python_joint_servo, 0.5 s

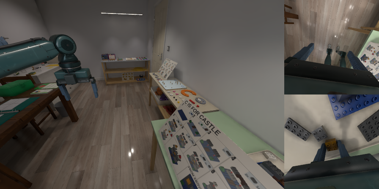R joints 90 121 -125 66 -75 58 -138, 14 -738 22, -1 -1 -100, 98 -21 0, 38. L joints 108 31 -90 74 103 -103 44, 533 184 345, 0 0 -100, 0 -100 0, 110. Torso joints 399. Base. Camera 118 -17 571, 85 -16 -51, -19 -98 0
right.servo_j([1.569, 2.117, -2.182, 1.150, -1.304, 1.011, -2.403])
right.gripper.move(0.038)
left.servo_j([1.888, 0.547, -1.570, 1.296, 1.791, -1.802, 0.774])
left.gripper.move(0.110)
torso.move(0.399)
base.move(0.000, 0.000, 0.000)

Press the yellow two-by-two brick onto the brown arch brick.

right.servo_j([1.555, 2.122, -2.164, 1.160, -1.305, 1.017, -2.400])
right.gripper.move(0.000)
